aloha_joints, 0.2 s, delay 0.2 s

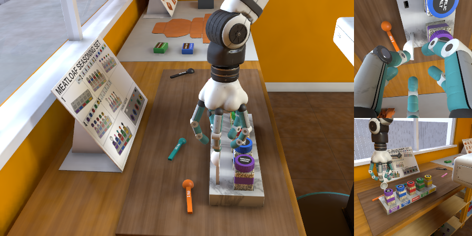R joints -34 35 103 5 38 -85, 516 318 184, 4 8 -100, -42 91 6, 43, tips 0 -20 147, 33 -10 147, 20 28 146, -20 28 147, -33 -11 146. Torso joints 756. Base. Camera 536 989 660, 10 -84 -53, -99 -9 -4
[-0.585, 0.611, 1.796, 0.079, 0.658, -1.478, 0.27, 0.000, -0.020, 0.147, 0.033, -0.010, 0.147, 0.020, 0.028, 0.146, -0.020, 0.028, 0.147, -0.033, -0.011, 0.146, 0.756, 0.000, 0.000, 0.000]

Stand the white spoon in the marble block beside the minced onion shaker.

[-0.611, 0.630, 1.764, -0.017, 0.696, -0.645, 0.27, 0.000, -0.021, 0.147, 0.033, -0.010, 0.147, 0.020, 0.027, 0.146, -0.020, 0.028, 0.147, -0.033, -0.011, 0.146, 0.756, 0.000, 0.000, 0.000]
